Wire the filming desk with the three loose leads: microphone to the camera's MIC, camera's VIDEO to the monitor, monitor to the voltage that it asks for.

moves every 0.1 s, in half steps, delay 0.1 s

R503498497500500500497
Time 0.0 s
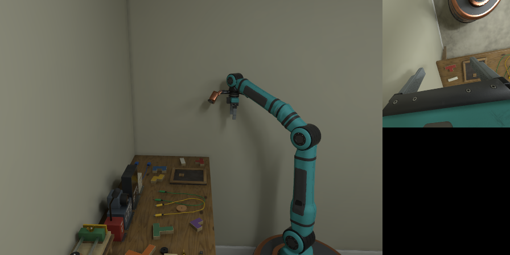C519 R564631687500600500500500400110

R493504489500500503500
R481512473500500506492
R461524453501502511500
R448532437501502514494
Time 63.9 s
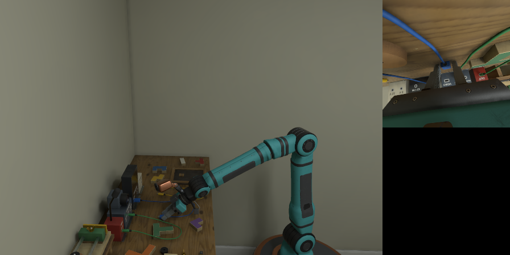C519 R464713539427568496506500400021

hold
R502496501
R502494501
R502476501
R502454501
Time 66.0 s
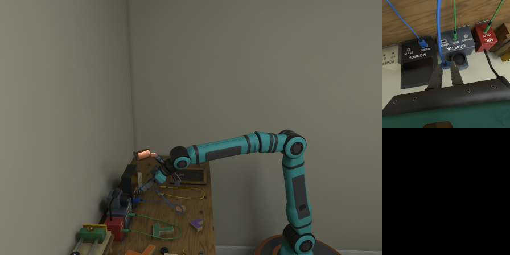C519 R441680543427568501498500400020

R477590502500502500500
R486566501
R494536500
R499512502
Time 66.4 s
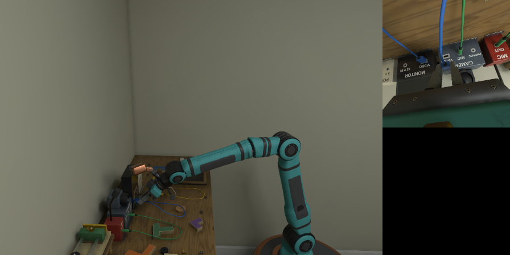C519 R436696543427568502497500400020

hold
hold
hold
R499512502
R494528500
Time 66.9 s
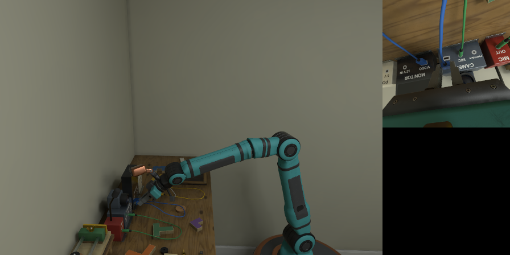C519 R436697543427568502497500400020

R490542502
R487544502500502503500
R486530501
R484516500
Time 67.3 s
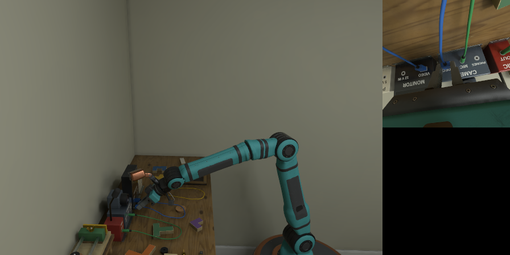C519 R434704543427568502497500400020

R483502501500500500500
R485500503
R485498503
R486498501
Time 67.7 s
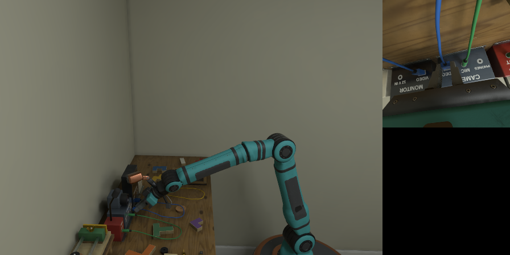C519 R431706543427568503496500400020

R483500501500500503500
R480502502500500506500
R480502502
hold
